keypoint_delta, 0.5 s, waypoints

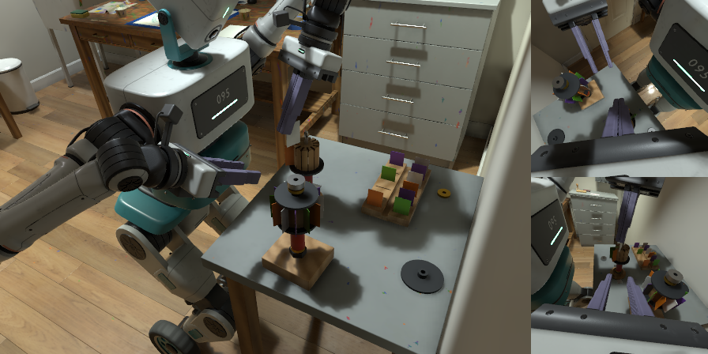R -71 468 620, 60 54 59, 70 0 -71, 36. L 10 430 715, -36 90 -23, -53 0 85, 0. Base. Camera 652, -4 61 79, 100 7 0

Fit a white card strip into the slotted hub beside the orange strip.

L500513500501500499501500500 B500500500
